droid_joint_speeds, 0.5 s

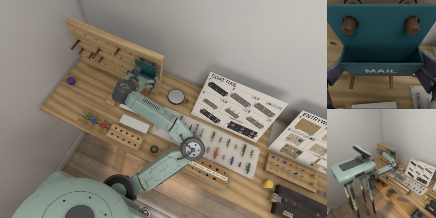R joints 39 109 -67 119 -116 91 80, 762 164 253, 81 1 -59, 1 -100 -1, 115. Torso joints 558. Base. Camera 278 -110 1100, 39 11 -92, 43 -90 7

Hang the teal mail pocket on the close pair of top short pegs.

[-0.03, -0.01, -0.05, -0.11, -0.04, -0.06, -0.06, 0.08, 0.000, 0.000, 0.000, 0.000]
